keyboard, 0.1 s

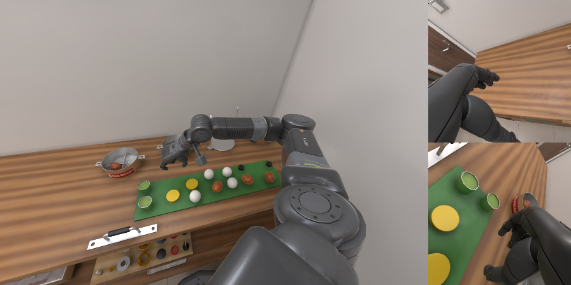R -137 453 374, -6 97 22, -96 0 -26, 35, tips 15 12 124, 15 81 125, 6 44 74, -9 40 66, -21 39 60. L -484 111 34, 0 100 0, 72 0 -70, 96, tips 15 12 123, 21 -106 124, 4 -106 125, -13 -107 122, -28 -104 102. Base. Head -46 38. Camera 544, 3 65 76, 100 -5 0

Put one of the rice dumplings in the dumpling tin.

R> d28 s3 i1 q5 j1
